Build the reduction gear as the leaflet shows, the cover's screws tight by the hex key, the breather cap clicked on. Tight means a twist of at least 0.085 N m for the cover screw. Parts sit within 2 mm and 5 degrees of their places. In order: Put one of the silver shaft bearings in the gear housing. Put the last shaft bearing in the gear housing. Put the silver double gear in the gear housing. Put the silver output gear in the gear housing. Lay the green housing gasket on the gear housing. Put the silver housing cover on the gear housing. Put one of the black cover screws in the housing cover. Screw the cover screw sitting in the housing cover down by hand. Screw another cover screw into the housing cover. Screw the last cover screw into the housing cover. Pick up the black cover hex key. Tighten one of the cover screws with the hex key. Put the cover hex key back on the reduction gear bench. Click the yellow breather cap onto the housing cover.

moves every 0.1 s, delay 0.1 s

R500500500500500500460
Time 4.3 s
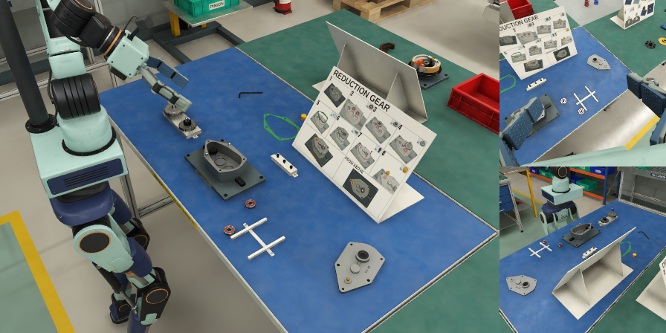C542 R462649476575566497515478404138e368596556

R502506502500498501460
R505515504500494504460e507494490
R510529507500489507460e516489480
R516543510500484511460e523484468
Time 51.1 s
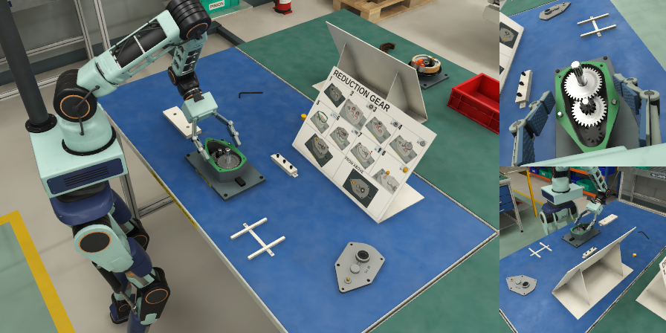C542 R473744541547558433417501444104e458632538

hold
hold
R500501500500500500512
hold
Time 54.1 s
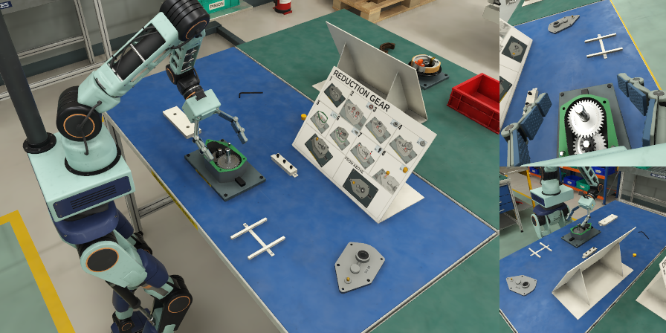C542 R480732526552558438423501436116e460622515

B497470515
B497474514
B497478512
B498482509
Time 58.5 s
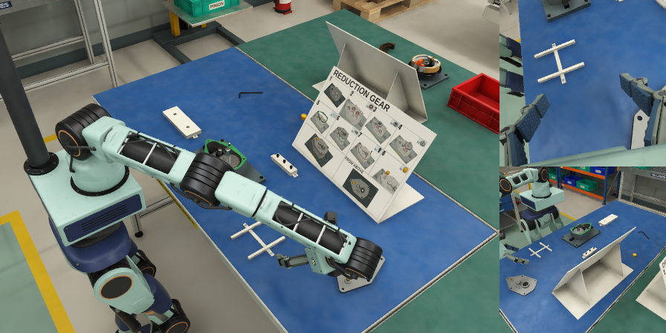C542 R534746443478570568595501530122e472670427

R534504497499530499500
R535504499499531499500
R536504500500531498500
R537504500500530498500
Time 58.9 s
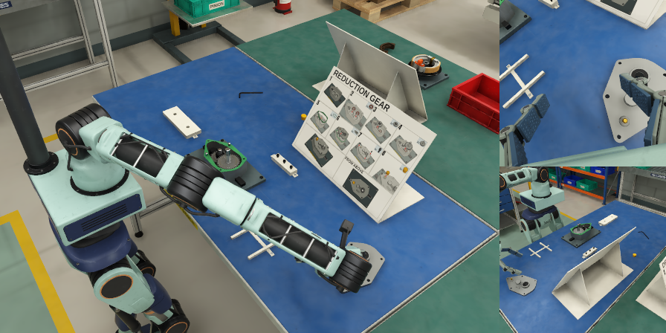C542 R550748442510570570599501485122e467663421

R537504501499529499500
R535504502499527500500
R526503502499521499500
R516502502499513499500
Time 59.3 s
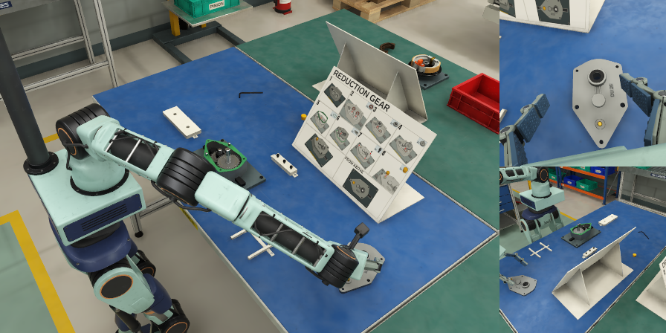C542 R563750442534571562587501451122e465657420

R508500501499506499500
hold
R500501501
R499501501500500500500
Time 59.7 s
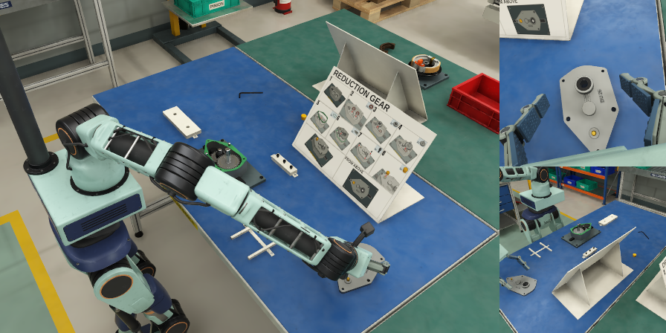C542 R566750442540571558583500444122e465656420

R499501501500500500494
R500503500
R500507499500501500500
R500512499500501501500
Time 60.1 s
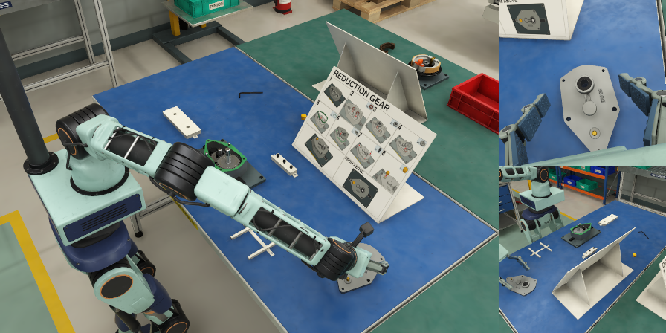C542 R566751442540571558582500443116e465656420

R500515499
R500515499
R500513499
R500508500
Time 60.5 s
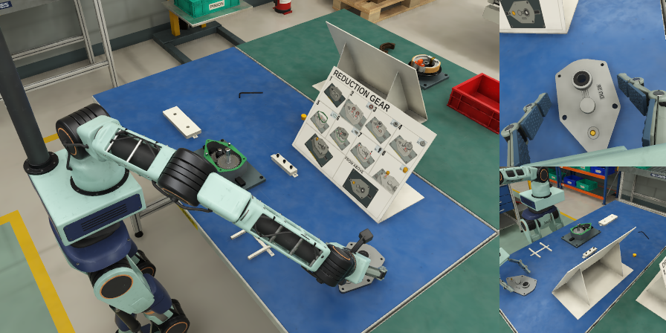C542 R566757442540571558582501443116e466661420

R500504500
hold
hold
hold
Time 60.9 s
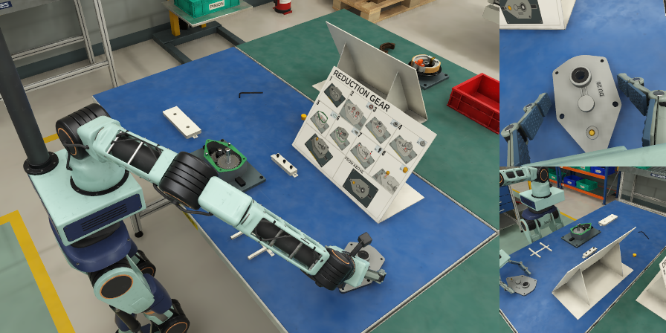C542 R566759442540571558582501443116e466662420

R500500500500500500479
hold
hold
hold
hold
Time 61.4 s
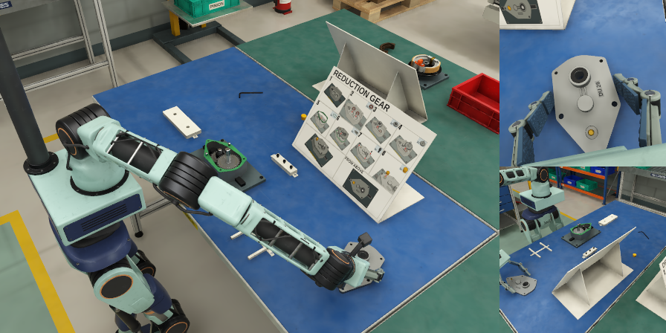C542 R566759442540571558582500443104e466662420

hold
hold
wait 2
R500497500e498500498
R500492500
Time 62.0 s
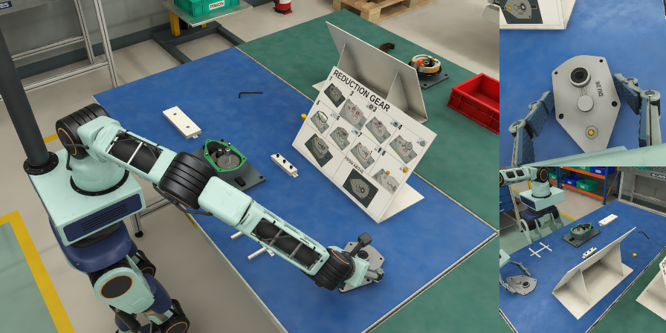C542 R566758442540571558582501443104e466662420

R501480500
R501469500
R500469499
R499476500
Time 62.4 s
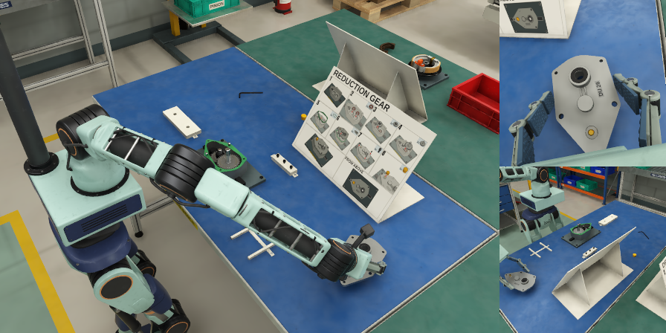C542 R566748442540571558582500443104e464654420

R500487500501500500500
R500495500
hold
hold
